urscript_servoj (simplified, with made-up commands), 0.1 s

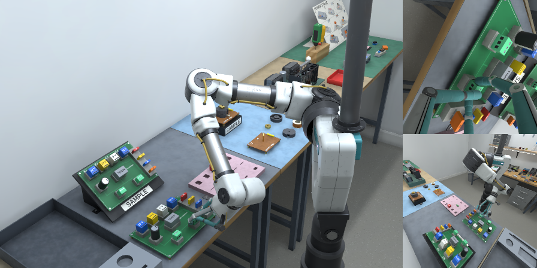R joints 106 0 -123 121 -117 93 -25, 427 -46 43, 59 -33 -74, 63 -37 68, 23, tips 0 16 188, 17 7 203, -17 7 203. Torso joints 327. Base. Camera 267 1154 1118, 10 -85 -52, -99 -10 -2
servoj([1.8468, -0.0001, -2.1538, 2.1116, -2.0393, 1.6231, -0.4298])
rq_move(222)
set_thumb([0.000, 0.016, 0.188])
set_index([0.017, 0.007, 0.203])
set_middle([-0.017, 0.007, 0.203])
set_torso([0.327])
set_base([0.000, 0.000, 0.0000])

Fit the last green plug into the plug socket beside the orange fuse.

servoj([1.8233, -0.0045, -2.1753, 2.0927, -2.0621, 1.6076, -0.4286])
rq_move(237)
set_thumb([0.000, 0.013, 0.191])
set_index([0.004, 0.004, 0.200])
set_middle([-0.004, 0.005, 0.200])
set_base([0.000, 0.000, -0.0001])
